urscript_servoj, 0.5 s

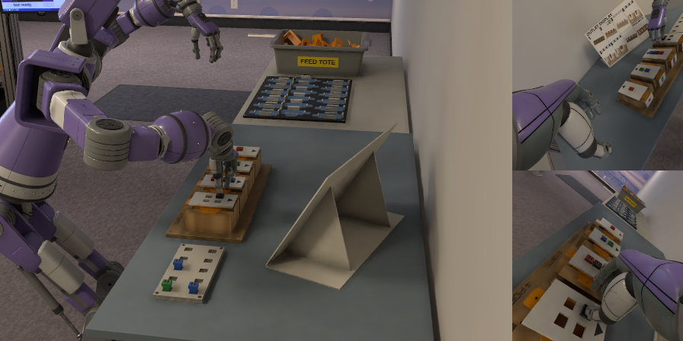R joints 106 66 -87 109 105 -53 -41, 461 -185 101, 1 0 -100, 25 97 0, 26, tips 15 26 124, 24 68 125, 6 68 125, -10 41 66. L joints 87 87 -29 108 109 -83 -16, 425 358 317, 0 0 -100, -77 64 0, 48, tips 15 -15 125, 24 -78 125, 6 -79 125, -10 -40 67. Torso joints 403. Base. Camera 441 -1828 843, 6 92 -39, 100 -7 0
servoj([1.8445, 1.1528, -1.5234, 1.9078, 1.8392, -0.9211, -0.7233]) # right
rq_move(185) # right
set_thumb([0.015, 0.026, 0.124]) # right
set_index([0.024, 0.068, 0.125]) # right
set_middle([0.006, 0.068, 0.125]) # right
set_ring([-0.010, 0.041, 0.066]) # right
servoj([1.5103, 1.5141, -0.4987, 1.8782, 1.8970, -1.4514, -0.2771]) # left
rq_move(127) # left
set_thumb([0.015, -0.015, 0.125]) # left
set_index([0.024, -0.078, 0.125]) # left
set_middle([0.006, -0.079, 0.125]) # left
set_ring([-0.010, -0.040, 0.067]) # left
set_torso([0.403])
set_base([0.000, 0.000, 0.0000])

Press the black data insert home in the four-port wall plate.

servoj([1.8512, 1.1833, -1.5056, 1.9155, 1.8645, -0.9476, -0.7436]) # right
rq_move(182) # right
set_thumb([0.014, 0.025, 0.124]) # right
set_index([0.024, 0.067, 0.125]) # right
set_ring([-0.010, 0.041, 0.065]) # right
servoj([1.5106, 1.5159, -0.4981, 1.8796, 1.8984, -1.4511, -0.2766]) # left
rq_move(126) # left
set_thumb([0.014, -0.015, 0.125]) # left
set_index([0.024, -0.079, 0.125]) # left
set_base([0.000, 0.000, 0.0001])
